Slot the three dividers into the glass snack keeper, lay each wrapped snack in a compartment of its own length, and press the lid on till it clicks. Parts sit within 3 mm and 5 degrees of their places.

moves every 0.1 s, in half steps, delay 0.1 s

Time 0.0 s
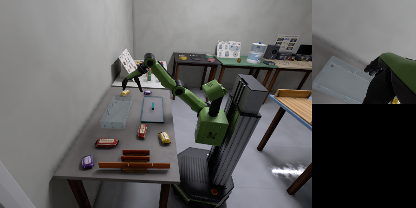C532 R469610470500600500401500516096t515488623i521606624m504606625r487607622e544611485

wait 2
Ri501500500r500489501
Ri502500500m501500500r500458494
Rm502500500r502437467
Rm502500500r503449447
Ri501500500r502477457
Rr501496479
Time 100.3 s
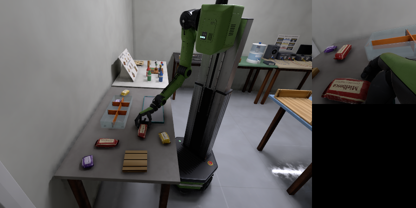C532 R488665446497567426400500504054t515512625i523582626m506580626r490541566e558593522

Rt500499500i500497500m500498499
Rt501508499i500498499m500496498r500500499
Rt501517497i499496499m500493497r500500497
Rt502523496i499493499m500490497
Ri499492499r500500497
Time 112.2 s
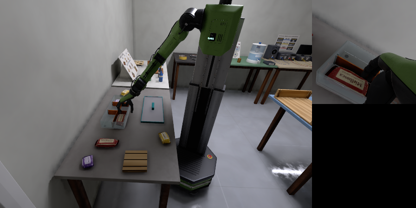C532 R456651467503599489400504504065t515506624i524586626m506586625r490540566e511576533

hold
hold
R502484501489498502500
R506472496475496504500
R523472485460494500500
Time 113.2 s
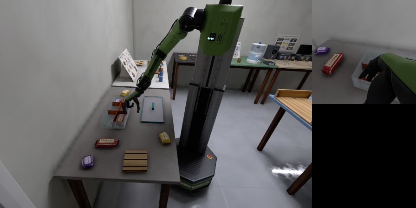C532 R471644454515578440401513492065t515506624i524586626m506586625r490540566e513569545

R614506437459488490500
R615512440470486500500
R619520441485486507500
R621524442493488512500
R618524443501486515500
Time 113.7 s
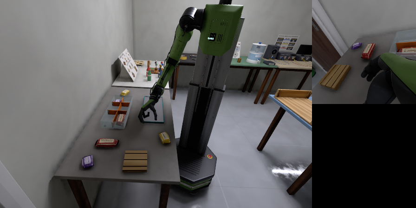C532 R501646437525558423403512477065t515506624i524586626m506586625r490540566e537582540

R608526448507486517500
R574532465509486516500
R538536484510490514500
R514526497505494508500
hold
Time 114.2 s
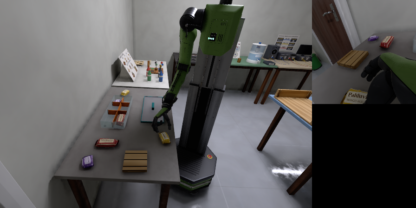C532 R520655427525566429406500467065t515506624i524586626m506586625r490540566e558588528

hold
hold
hold
R501520498
R501538498
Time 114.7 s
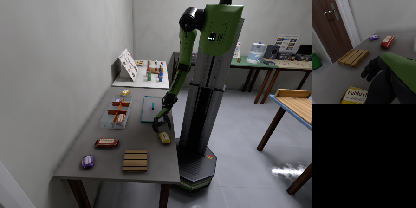C532 R520655427525566429406500466065t515506624i524586626m506586625r490540566e558588527

R499544497
R499540497
R500526500
hold
hold
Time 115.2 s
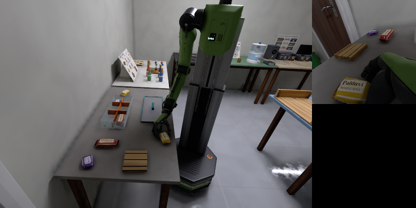C532 R521665427525566429406500467065t515506624i524586626m506586625r490540566e556590522

hold
Rt500509500i500493500m500492500
Rt500512500i500489500m500488500
Rt500512500i500489500m500488500
Rt500511500i500488500m500488500
Rt500501500i500499500m500499500
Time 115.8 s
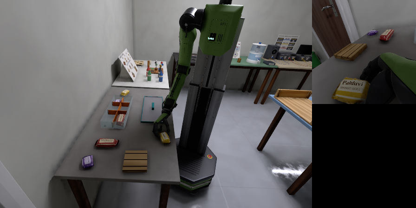C532 R520665427525566429406500467049t515514624i524579626m506578626r490540566e556590522

Rt501509499i499497499m500497498r500500499
Rt501516497i499496498m500495497r500500497
Rt501517497i499493498m500493497
Rt501517497i499491499m500491498r500500497
Rr500500497
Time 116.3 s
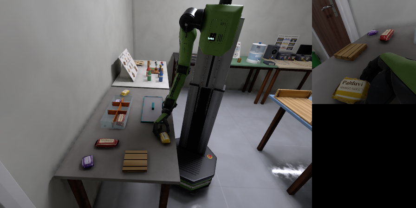C532 R520665427525566429406500467046t515516624i524577625m506577625r490540564e556590522

hold
Rr500500497
hold
R500486500r500501497
R500464500501500498500
R483452513506502496500
R454452534513504494500r500501499
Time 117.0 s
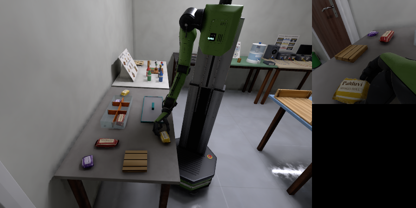C532 R520661427525566429406500467046t515516624i524576626m506576625r490541558e557589524

R429456555517506493500
R414460569518504498500
R408462573516504502500t500517498r500501499
R403460574518504502500
R404460572520506503500
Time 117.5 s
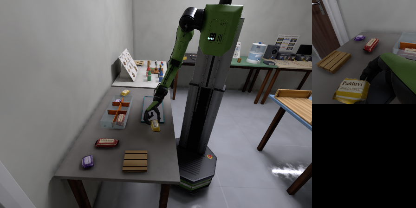C532 R502650442525575438405508471046t515516624i524576626m506576625r490542557e541582540

R404460572522506504500
R406462572524508504500
R405462574525508507500
R407468575527510508500
R410472578527512508500
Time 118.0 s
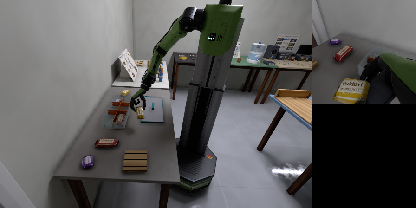C532 R477640462519587454403509479046t514515625i524576626m506576625r490543556e511561553

R413478583528514510500
R414484586529514513500
R421494589529514513500t502517497
R429504591529512515500
R445516576521508512500
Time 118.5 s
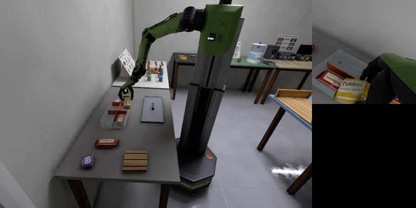C532 R456635483508596474401505491046t514515625i524576626m506576625r490543556e490537551

R471528545509504505500
R491528518
R501516503
R501504498
hold
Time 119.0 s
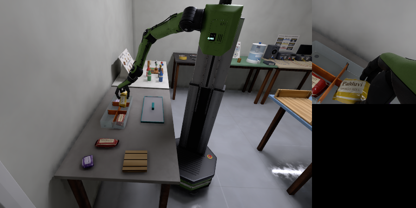C532 R447641497501599485400500496046t515516625i524576626m506576625r490543556e493541552

hold
hold
R501514498497506501500
R501530498496508501500
R502542501496506499500
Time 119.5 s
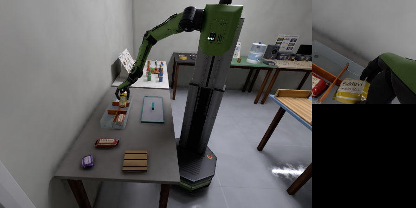C532 R446643496500599484400500499046t515516625i524576626m506576625r490543556e494543552

R500544500
R500542500
R499536497
R499522497
hold
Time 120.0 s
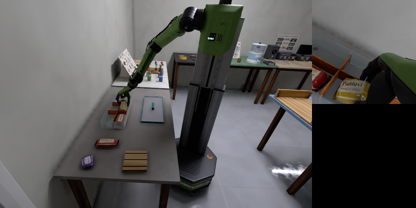C532 R447654496501598482400501500046t515516625i524576626m506576625r490543556e503557550

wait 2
Rt501509499i500496499m500496499
Rt499500500i500499500m500499500
Rt500499500i500502500m500502500
R502500501t500498500i500503500m500503500
Rt500497500i500504500m500504500
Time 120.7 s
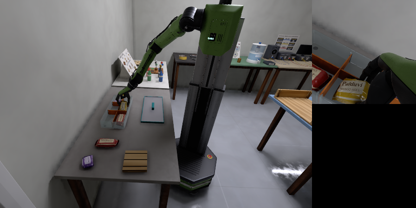C532 R446654496501598482400501500048t514514625i524577626m506577626r490543556e504558550

Rt500495500i500505500m500504500r500499502
Rt500495500i500503500r500499505
Rr500499506
Rt500494500r500499506
Rr500499505
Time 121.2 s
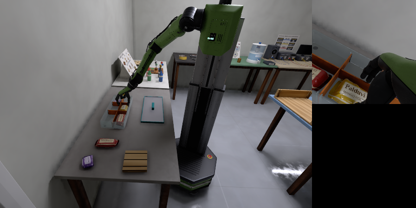C532 R446654496501598482400501500054t515514625i524582626m506582626r490542560e504558550

Rr500499504
Rt500493500
hold
Rt500492499
hold
R501496498t500486499i500505500m500505500
R503488499t500485499
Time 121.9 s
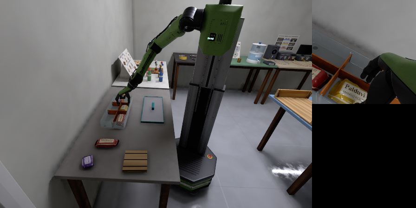C532 R446654496501598483400501500054t515513624i524582626m506582626r490540566e503558550

R517486500497500497500t500484499
R543488499492502493500t500485499m500501500
R547502498491502490500
R528516499t499493500
R509520499t500506501
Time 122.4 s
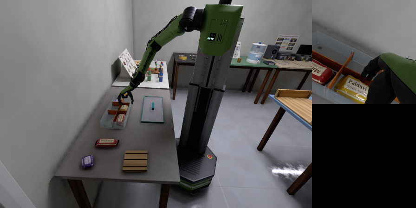C532 R452652496505598479400505501074t515498623i524587626m507587626r490540566e503554553

R501516498t500509501
R503510499t500507501
R509504499503500499500
R513500498t500502500
hold
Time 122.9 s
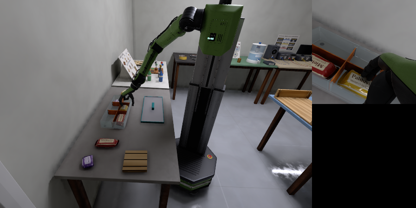C532 R454655496505598478400506501066t515506625i524587626m507588625r490540566e506558552

hold
hold
hold
R500500500m499499500
R497496501
R497478501
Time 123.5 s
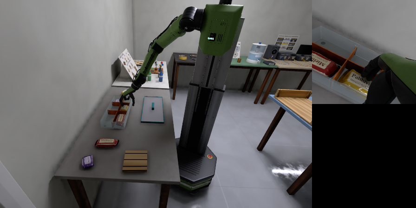C532 R455655496506598479400506501065t515507624i524587626m506587625r490540566e506558552

R500462500500500500500
R502470501m501500500
R502488501
hold
hold
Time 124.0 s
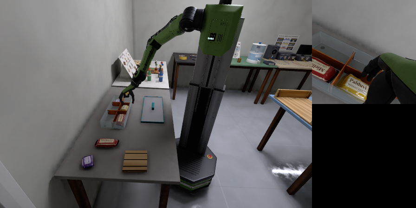C532 R454650496505598479400506501065t515507624i524587626m506586625r490540566e502551554

R498488499498510499500t500501500
R495476496496522501500i500499500
R481474487489538502500
R467482480482552504500
R457490472476558506500
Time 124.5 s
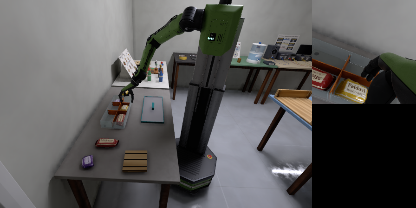C532 R452646494501597474401505516064t515508624i524586626m507586625r490540566e500550554

R452494468472558507500
R448496466470556506500
R448496466468554506500
R451494465466554505500
R453492466464552504500
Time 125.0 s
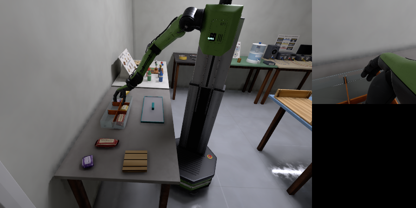C532 R439644486478587456422511561064t515508624i524586626m507586625r490540566e502561545

R455492467463550504500
R460494471463544504500
R468494476467534503500
R478494484473524503500
R488496491485512501500
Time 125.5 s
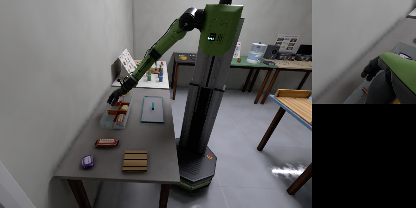C532 R428642477454569444452533581064t515508624i524586626m507586625r490540566e502569535

hold
R500498500500500500500
hold
B500500501
B500500507
B500500519
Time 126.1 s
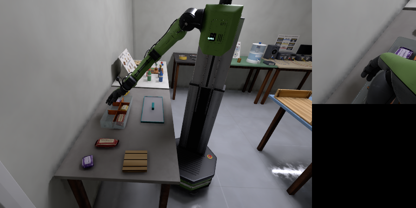C532 R426641476450565442456539581064t515508624i524586626m507586625r490540566e502569534

R501500498 B500500533
R501500496 B500500545
R502500494 B500500555
B500500565
B500500572
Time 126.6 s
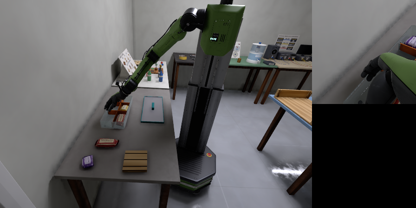C532 R430642454458565436446539575064t515508624i524586626m507586625r490540566e498569521

R501498498 B500500577
B500500578
B500500578
B500500574
B500500568
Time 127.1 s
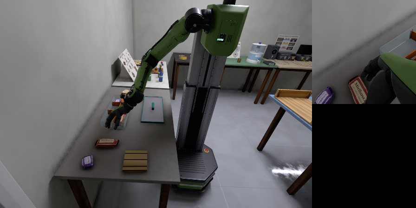C532 R448641410477565427427539557064t515508624i524586626m507586625r490540566e495569493

B500500561
R499500502 B500500551
B500500539
B500500526
R499500504 B500500513
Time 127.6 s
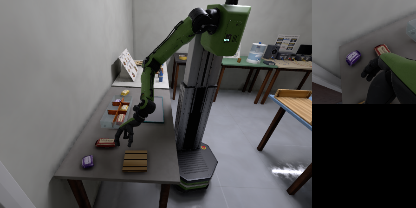C532 R469641381493565424417539541064t515508624i524586626m507586625r490540566e498569472

B504500500
B514500488
B527499476
R499502496 B539499466
B549498459
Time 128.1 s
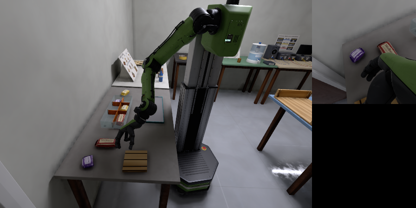C532 R470641378493565424417539540064t515508624i524586626m507586625r490540566e499569468

R499502497 B557498452
B563497447
B566497445
B565497445
B563497447
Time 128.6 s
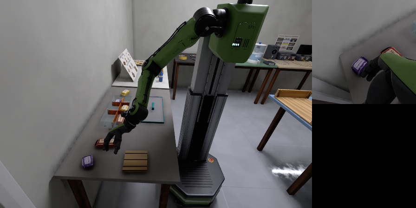C532 R453641372479565427426539555064t515508624i524586626m507586625r490540566e498569456

R499500502 B557497451
B550498459
B539499469
R500498500 B527499479
B514499488
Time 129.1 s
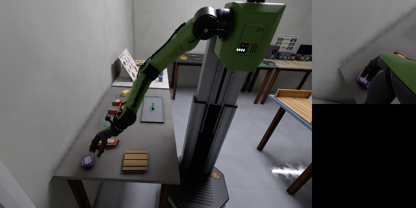C532 R438642369467565431436538567064t515508624i524586626m507586625r490540566e496569445

R503496503
hold
R501498503
hold
hold
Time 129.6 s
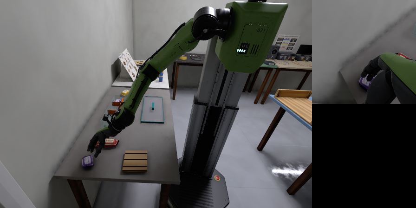C532 R436641369466565432438539568064t515508624i524586626m507586625r490540566e496569443

hold
hold
B500500500
R500494500
R500480500e500482500
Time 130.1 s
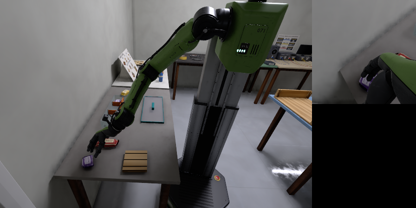C532 R436641369466565432438539568064t515508624i524586626m507586625r490540566e496569443

R500464500e500462500
R500452500e500452500
R500452500e500454500
R500458500e501458498
R500474500e501474498
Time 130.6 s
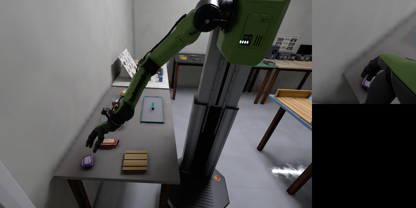C532 R436632369466565432438538568064t515508624i524586626m507586625r490540566e496560443

hold
hold
hold
hold
R507514522509510499500
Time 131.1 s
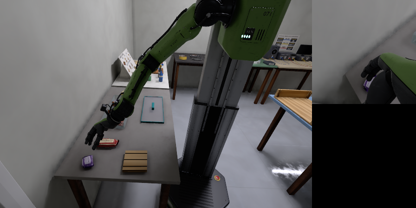C532 R436629368466565432438539568064t515508624i524586626m507586625r490540566e496556443

R513530547518520496500
R523544572528530493500
R528552589538538490500
R532556599542542490500
R532554599543544488500
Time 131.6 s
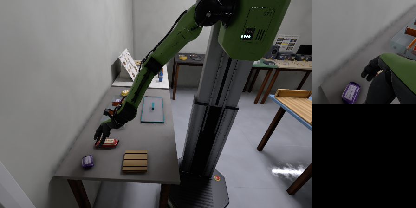C532 R440638383458578454455526585064t515508624i524586626m507586625r490540566e500561441

R531552592541544487500
R528552580537540486500
R518546549526528488500
R508536518512516491500
R501520503504508495500
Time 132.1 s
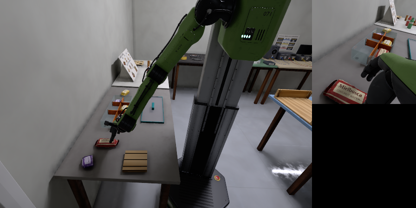C532 R447652406459591496489499599064t515508624i524586626m507586625r490540566e506568430

R500508500501502498500
hold
hold
R500512500499500497500
R500524500500500494500
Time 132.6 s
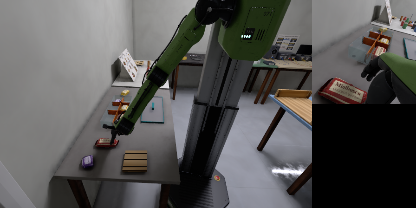C532 R447655407461592499492498600064t515508624i524586626m507586625r490540566e507568425

R500528500500500494500
R498526499500500494500
R500524500498502493500
R501520498
R501516498499502496500
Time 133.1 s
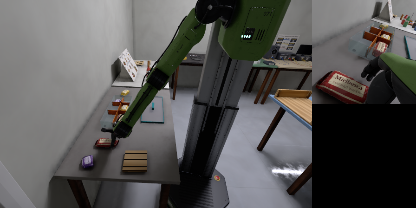C532 R447662407466594498493499600064t515508624i524586626m507586625r490540566e507568417

R500512500499500496500
R500506500
hold
hold
Rt500508500i500492500m500491500
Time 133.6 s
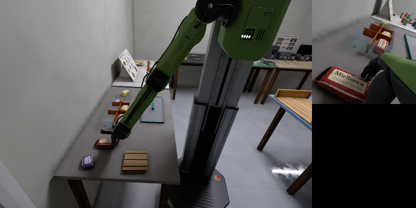C532 R447665407469595498493500600064t515508624i524586626m507586625r490540566e507568412

R500500500t500512500i500489500m500488500
Rt500512500i500489500m500488500
Rt500506500i500488500m500488500
Rt500503499i499498499m500498499
Rt501513498i499496499m499496498r500500498
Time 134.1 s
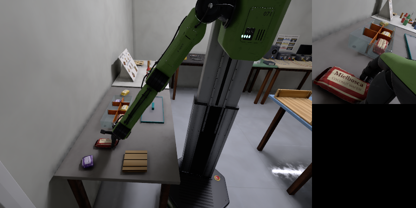C532 R447664407469595498493500600047t515514625i525577626m507576626r490540566e507568412

Rt501523496i498495498m499494497r500500497
Ri499492498m499492497
Rt501522496i499489498m500489497r500500497
Rt501521496r500500497
hold
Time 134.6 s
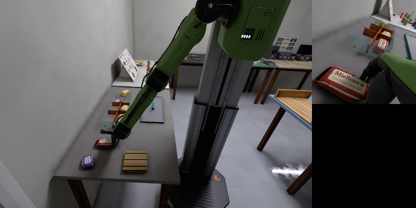C532 R447664407469595498493500600046t515516624i524577625m506577625r490540563e507568412

Rr500500497
hold
R501492498502500501500
R501478498506500502500r500501498
R499466502508494503500
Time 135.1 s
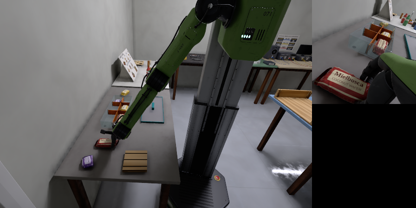C532 R447663407469595499493499600046t515516624i524577625m506577625r490540559e507568413

R497460508508484501500
R489460524510468497500t502521496r500501499
R477456551511452498500
R468456576513442498500
R466458590514440497500i499491499r500501499
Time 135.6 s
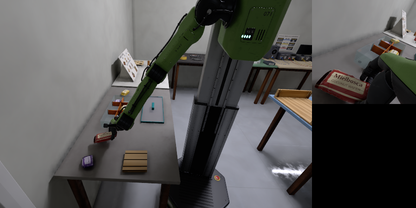C532 R444653414469595499466490594045t514516624i524576625m506577625r490542557e505566432

R464460595514440497500
R463460602515440495500
R464460606518440492500
R467462609520442486500
R471464609519444481500
